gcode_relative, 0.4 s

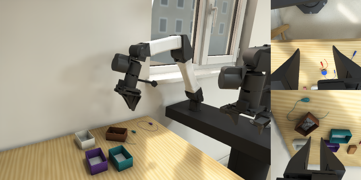R 486 -346 959, 28 -4 -96, 16 99 0, 22. L 267 41 963, -1 -1 -100, 5 100 -1, 75. Camera 912 223 1251, -59 -76 -28, -79 61 1

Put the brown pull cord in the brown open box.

T1 G91 G1 X-1.8 Y0.3 Z-0.5 A0.0 B0.3 C-0.3 S35.3
